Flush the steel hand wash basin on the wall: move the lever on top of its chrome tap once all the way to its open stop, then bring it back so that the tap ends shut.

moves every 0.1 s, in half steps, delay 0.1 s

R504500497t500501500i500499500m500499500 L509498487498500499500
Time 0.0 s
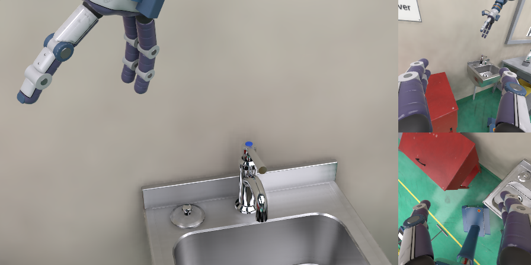C533 R467568376457590496557530576126t500425646i512574647m488574647e563502330 L408579277525505597597502475126t500575645i512426647m488426647e455546167

R513504506501502498500t500503501i500498501m500498501 L504498479
R522514518504504496500t500512504i500491503m500491503
R537530534507508490500t500504500i500496500m500496500
R549544549510512485500t500503499i500496499m500496499
R558554558512516481500t500506497i500493498m500493498
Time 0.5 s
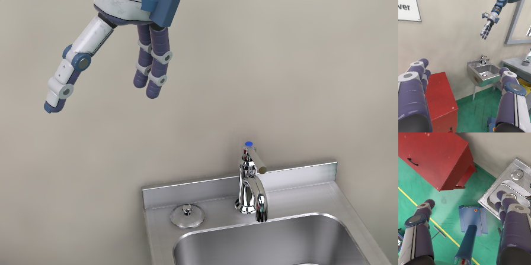C533 R472572381462592500561525575117t500433647i512567648m488567648e565503333 L408579276525506597597500475126t500575645i512426647m488426647e455546167

R562556560514518480500t500504499i500502499m500502499
R562558560515518479500t500507501i500495501m500495501 L509498487
R560558559515518479500t500501500i500495500m500495500
R559558556514518476500t500508499i500489499m500489499
R561560557515518474500t500508499i500491499m500491499
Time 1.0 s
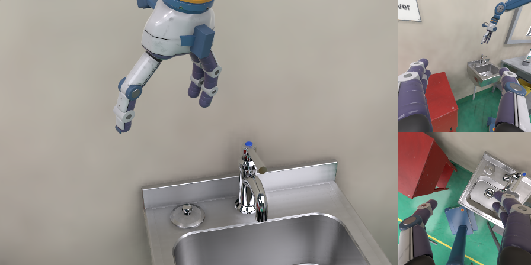C533 R486588397479597515574506567105t500439646i512561648m488561648e569506343 L408579276525506597597500475126t500575645i512426647m488426647e455546167

R561562557518520473500t500508499i500490499m500490499
R559564556518520473500t500505500i500489500m500489500
R556564553518522473500t500505500i500488500m500488500
R553562551518522473500t500506500i500494500m500494500
R549560545518520473500t500508500i500490500m500490500
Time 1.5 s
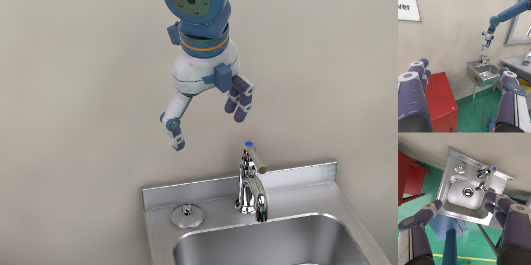C533 R500604413504595530583480552079t500449646i512545647m488545647e565512353 L408579276525506597597501475126t500575645i512426647m488426647e455546167

R547560544519520471500t500508500i500494500m500494500
R543556539520522474500t500508500i500488500m500488500
R539554533520522474500t500508500i500495500m500495500
R532548525516518477500t500511500i500495500m500495500
R524534519512514481500t500503500
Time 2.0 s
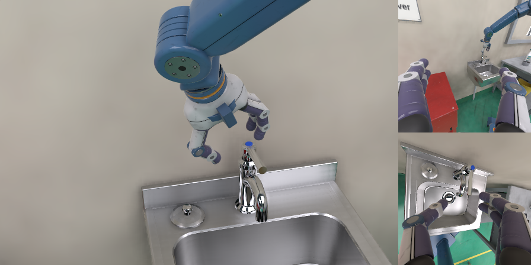C533 R510619424532585541583454532056t500461646i512534647m488534647e553520360 L408579276525506597597500475126t500575645i512426647m488426647e455546167

R517520511508508488500t500510498i500490498m500490498
R512506504505504494500t500504499i500497499m500497499
Rt500513498i500491499m500491499
R508496497t500499501i500503501m500503501
hold
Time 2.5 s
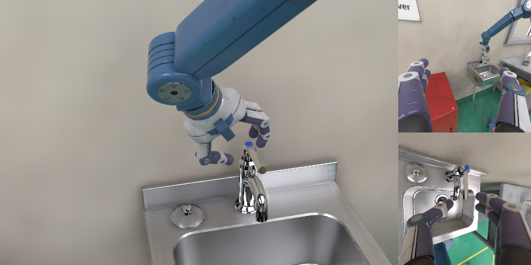C533 R512623426540581543581446525036t500473644i512526646m488526646e546525362 L408579276525506597597500475126t500575645i512426647m488426647e455546167

hold
hold
R510496498
hold
hold
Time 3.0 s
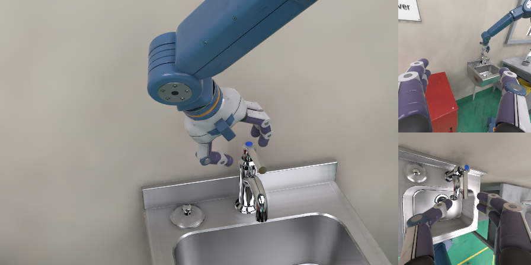C533 R512623426540581543581446525045t500468645i512531646m488531646e546525362 L408579276525506597597500475126t500575645i512426647m488426647e455546167

hold
hold
R512508504t500505500i500495500m500495500
R518518509
R524528514t500505500
R527536518t500505500i500495500m500495500
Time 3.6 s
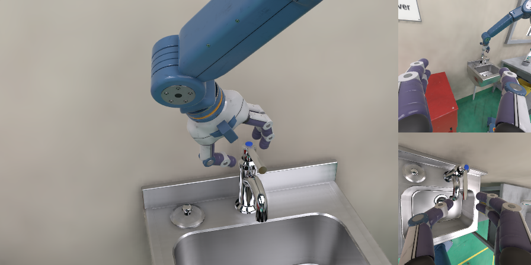C533 R513625427540581543581446525039t500471645i512528646m488528646e547526364 L408579276525506597597500475126t500575645i512426647m488426647e455546167

R528538521t500505500i500495500m500495500
R529536519500502500500t500505500
R524528514t500505500i500495500m500495500
R520520510t500505500i500495500m500495500
R515512505t500505500
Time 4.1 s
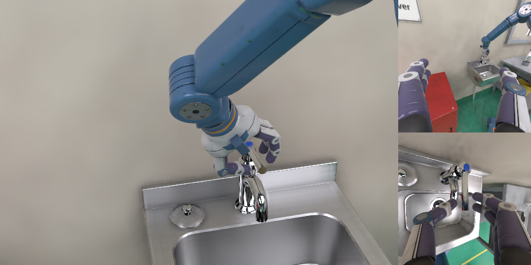C533 R519635433540581542581447525025t500479645i512521646m488521646e549533371 L408579276525506597597500475126t500575645i512426647m488426647e455546167

R514508503t500505500i500495500m500495500
Rt500505500i500495500m500495500
Rt500505500
Rt500505500i500495500m500495500
Rt500505500i500499500m500495500
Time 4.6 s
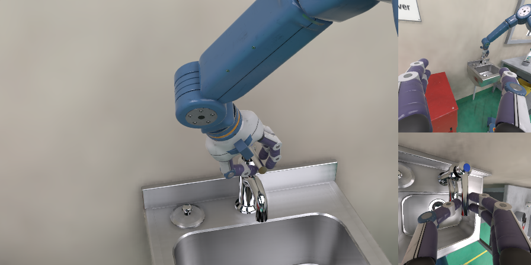C533 R520637434540581543581447525011t500486645i512515647m488514646e550533372 L408579276525506597597500475126t500575645i512426647m488426647e455546167

Rt500499500i500501500m500495500
Rm500498500
Rt500507497i500494498m500496498
Rt500513495i500490497m500492497
R508496497500500500500t500509497i500493498m500495498
R513496500500494500500t500509497i500493498m500494498
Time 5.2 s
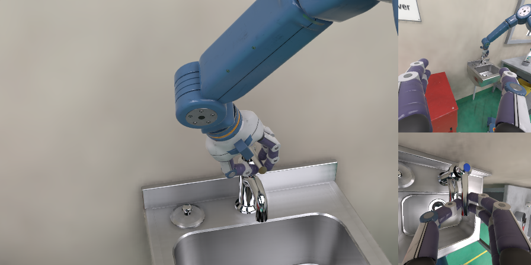C533 R520637433540581543581447525007t500488645i512514647m488511646e550533372 L408579276525506597597500475126t500575645i512426647m488426647e455546167

R520496501498486499500t500510496i500491497m500493497
R530496504494476499500t500512495m500493497
R539496506491468500500t500514493i500490496m500492496
R542496510491464500500t500515493i500489496
R541496512492464498500t500516493m500491496
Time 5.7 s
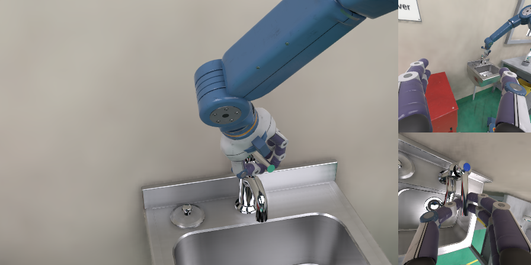C533 R524637435529583547573449546006t500488645i512513646m488510646e565534375 L408579276525506597597500475126t500575645i512426647m488426647e455546167

R540494513492464498500
R538496512490466497500
R538496514490466497500
R538496517491466496500
R538496519491464496500
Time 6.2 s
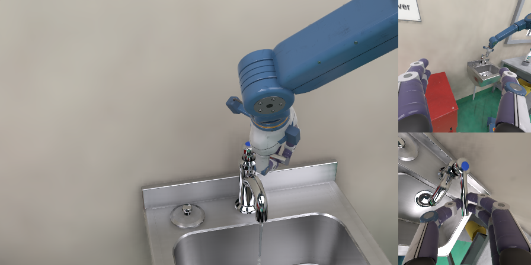C533 R529637439514587548553453570006t500488646i512512646m488510646e588543380 L408579276525506597597500475126t500575645i512426647m488426647e455546167

R537494521491464496500
R535494520493466496500
R534494521494466495500
R532494521492464494500
R531492522492464494500
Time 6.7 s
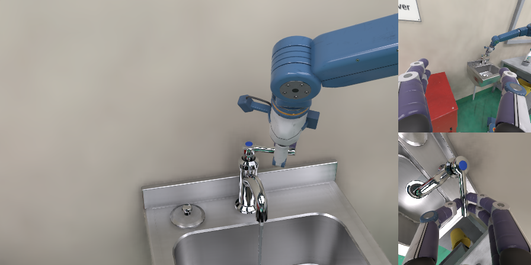C533 R532637445502590544525457587006t500488646i512511646m488510646e603557381 L408579276525506597597500475126t500575645i512426647m488426647e455546167

R528492521494464495500
R526492520494466495500
R523492516493468496500t500516492i500493497
R521490511495474497500
R520490505496480498500
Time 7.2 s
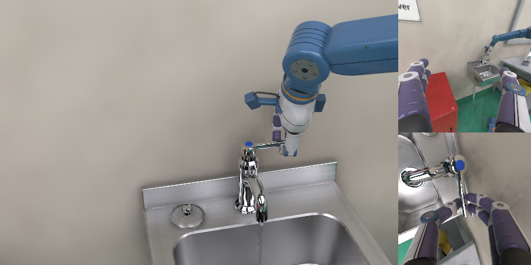C533 R533637451493592538499462592005t500488645i512510645m488510646e605561381 L408579276525506597597500475126t500575645i512426647m488426647e455546167

R520490501499486497500
R519488498
Ri500495499m500494497
hold
Ri500496499m500495498
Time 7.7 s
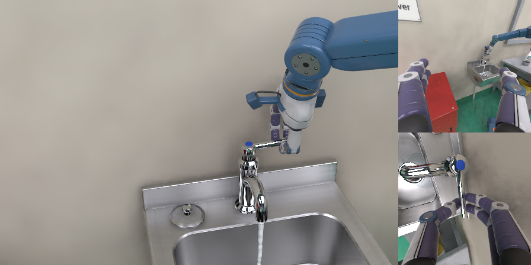C533 R533637452491593537490462592004t500487646i512509645m488507645e604560381 L408579276525506597597501475126t500575645i512426647m488426647e455546167

Rt500518492
R521490490502508501500
R521490484504518502500
R521490475504528504500
R521490468504536504500m500493497
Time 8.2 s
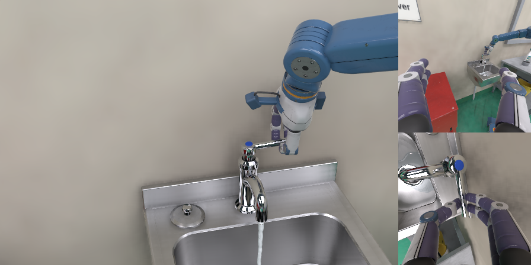C533 R533638451494592540501460592004t500489645i512510646m488510647e605561381 L408579277525506597597500475126t500575645i512426647m488426647e455546167

R520490461505538503500m500490495
R516488459507540504500i500493498m500489495
R512490462507540504500
R509490464507540504500
R504490464507538504500
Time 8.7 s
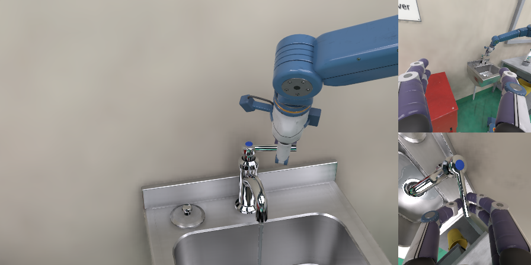C533 R532638445504589545530456585003t500490645i512511647m488510646e602557381 L408579277525506597597500475126t500575645i512426647m488426647e455546167

R500490464508538502500
R496490467508540502500i500491496
R493490470508538502500
R489490472508538502500
R487490473508538502500
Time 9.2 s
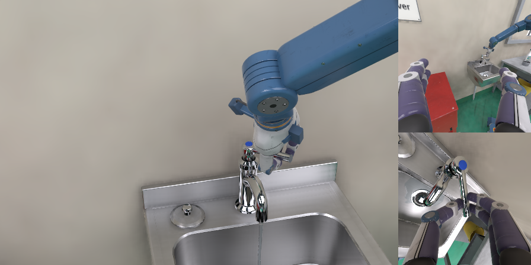C533 R529638439520586548559451564003t500491645i512512647m488509646e581539379 L408579277525506597597500475126t500575645i512426647m488426647e455546167

R482490478510538503500
R481490479510538503500t500513493i500489494m500492496
R478488482509540500500
R478488487509538500500
R479488489509532500500i500488495m500494498
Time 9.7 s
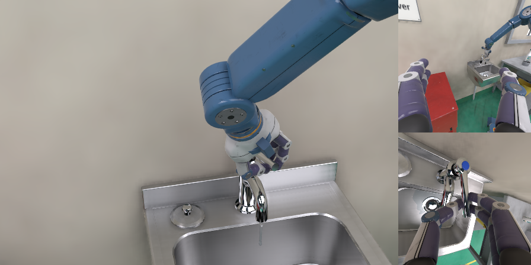C533 R523638435535582545577447536002t500491644i512513647m488508645e557534374 L408579277525507597597501475126t500575645i512426647m488426647e455546167

R482488491509526500500
R487488494506520501500t500512494i500486494
R493488496504514500500
R497486496502508501500
hold
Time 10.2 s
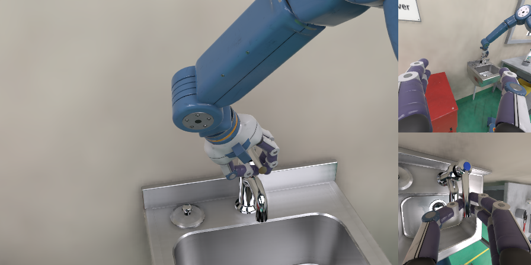C533 R520639434543580542582446520002t500493644i512515647m488508646e547535372 L408578277525507597597501475126t500575645i512426647m488426647e455546167

R499486497
Rt500510495i500484493
R504496493
hold
hold
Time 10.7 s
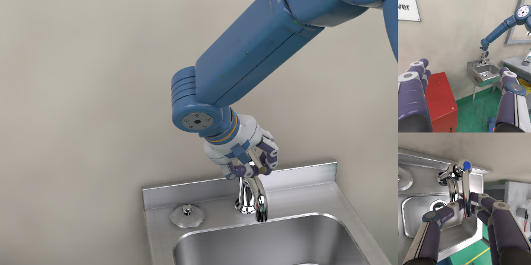C533 R520639433542581541582447520000t500494643i512515647m488507645e547535372 L408578276525506597597501475126t500575645i512426647m488426647e455546167

Ri500482492
R502490496t500506497i500485493m500496498
R502486496t500503499i500493498m500498500
R501482498501496498500t500499500i500501500m500501500
R501480498t500497500i500503500m500503500
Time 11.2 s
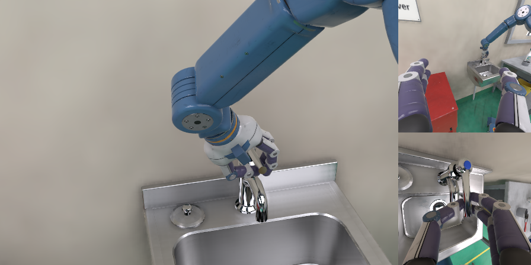C533 R520639433542580542582446520002t500493644i512516648m488508646e547535371 L408579277525507597597501475126t500575645i512426647m488426647e455546167

R499480497t500501499i500499499m500499499
R499478493t500501499i500500499m500499499
R496474489500500500500t500499499i500502499m500499498
R487458480t500481500i500515498m500512497
R480444472t500484501i500510500m500509497
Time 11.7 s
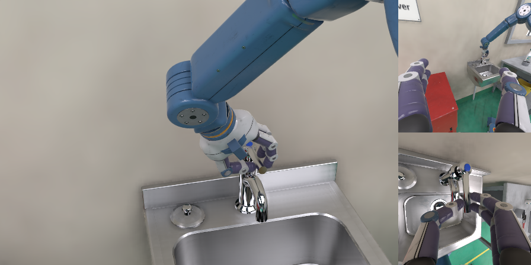C533 R517635432542580543582446521011t500490644i512519647m488517648e547533370 L408579276525506597597501475126t500575645i512426647m488426647e455546167

R472432466t500483501i500510500m500512499
R470424462t500494501i500502500m500505501
R470424462t500485501i500513500m500513501
R473432464t500478501i500521500m500521501
R480446472i500517500
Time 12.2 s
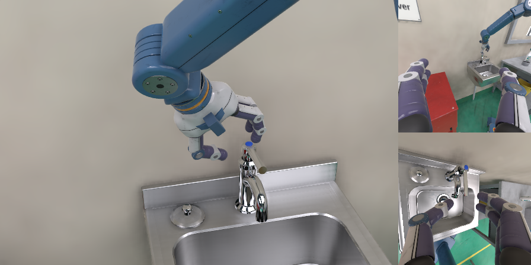C533 R508616422542580543581446521057t500463646i512538647m488536647e543521356 L408579276525506597597500475126t500575645i512426647m488426647e455546167

R487464480
R496480491t500496499
hold
hold
R507498499
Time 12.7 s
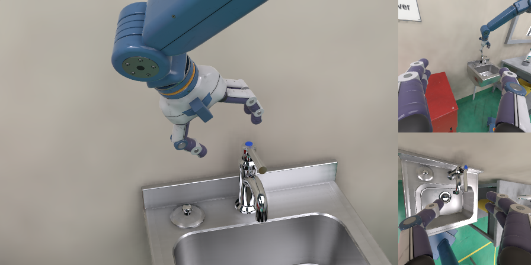C533 R505611420542580542581446521079t500451645i512548647m488548647e541519353 L408579276525506597597500475126t500575645i512426647m488426647e455546167

hold
hold
hold
R505498498
hold
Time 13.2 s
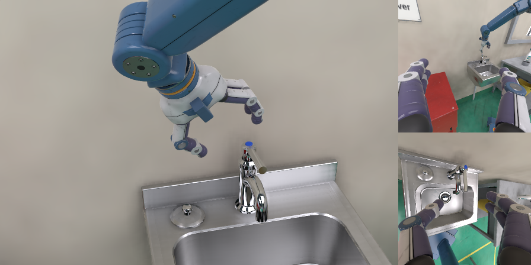C533 R505611420542580542581446521079t500451645i512548647m488548647e542519353 L408579276525506597597500475126t500575645i512426647m488426647e455546167

hold
hold
hold
hold
hold
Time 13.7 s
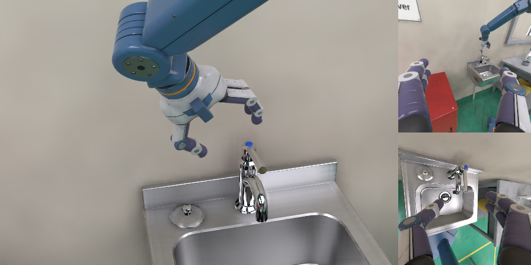C533 R505611420542580542581446521079t500451645i512548647m488548647e542519353 L408579276525506597597500475126t500575645i512426647m488426647e455546167

hold
hold
hold
hold
hold
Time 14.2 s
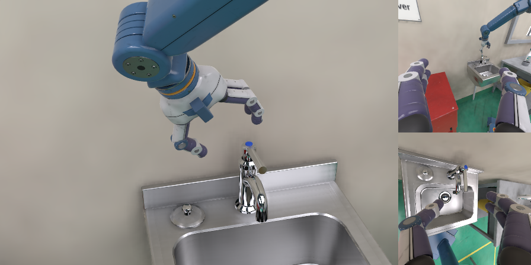C533 R505611420542580542581446521079t500451645i512548647m488548647e542519353 L408579276525506597597500475126t500575645i512426647m488426647e455546167

done
